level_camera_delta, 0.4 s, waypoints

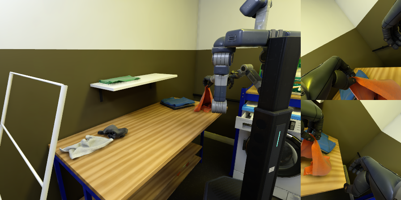R 704 301 1437, -7 97 23, -29 -24 93, 42, tips 15 18 124, 21 75 125, 4 75 125, -12 76 121, -28 78 110. L 520 287 1426, -6 82 57, 8 57 -82, 0, tips 14 -35 125, 21 -52 126, 4 -50 125, -13 -47 122, -28 -49 109. Base. Camera 1354, -1 28 96, 100 3 0

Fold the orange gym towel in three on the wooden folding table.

R500500500500500500501t500500500i500501500m500500500r500500500l500500500 L473443496512499501499t504468485i498520491m501508495l500500500 B500500500
